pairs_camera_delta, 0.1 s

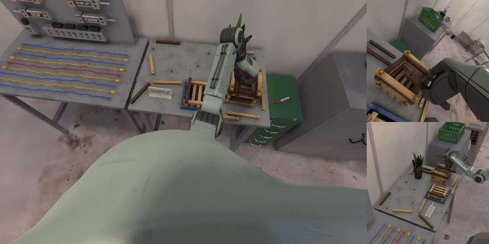R 283 -212 845, -8 41 91, 98 18 1, 12, tips 21 43 148, 28 75 148, 4 73 148, -14 48 79. Base. Camera 878, 0 -44 -90

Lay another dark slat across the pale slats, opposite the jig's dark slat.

position x=-36 y=-10 z=+10 rotation rx=+0.0 ry=-1.4 rz=-2.8 grip=-12 thumb thumb_x=+0 thumb_y=+17 thumb_z=-6 index index_x=+0 index_y=-7 index_z=-2 middle middle_x=+1 middle_y=-8 middle_z=-3 ring ring_x=+0 ring_y=+0 ring_z=+0 | base forward=+0 left=+0 turn_left=+0.0
